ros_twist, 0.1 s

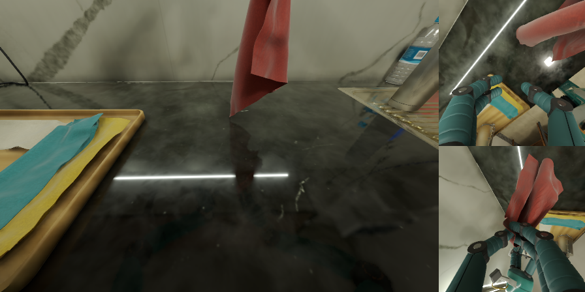R 494 -96 1180, 43 53 -73, -90 23 -36, 0, tips 0 -4 146, 12 4 147, -12 5 147. L 496 61 1137, 0 0 -100, -75 -67 0, 31, tips 0 24 145, 12 -24 147, -12 -24 147. Base. Head 0 42. Camera 192 0 1053, 74 0 -67, 0 -100 0

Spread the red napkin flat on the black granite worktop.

right_twist: {linear: {x: 0.001, y: -0.006, z: 0.010}, angular: {x: -0.15, y: -0.08, z: -0.06}}
right_gripper: {position: 0.001}
right_thumb: {thumb_x: 0.000, thumb_y: 0.000, thumb_z: 0.000}
right_index: {index_x: 0.000, index_y: 0.000, index_z: 0.000}
right_middle: {middle_x: 0.000, middle_y: 0.000, middle_z: 0.000}
left_twist: {linear: {x: -0.004, y: 0.020, z: -0.008}, angular: {x: 0.00, y: 0.00, z: 0.63}}
left_gripper: {position: 0.032}
left_thumb: {thumb_x: 0.000, thumb_y: 0.000, thumb_z: 0.000}
left_index: {index_x: 0.000, index_y: 0.000, index_z: 0.000}
left_middle: {middle_x: 0.000, middle_y: 0.000, middle_z: 0.000}
cmd_vel: {linear: {x: 0.000, y: 0.000}, angular: {z: 0.00}}
head: {pan: 0.00, tilt: 0.00}
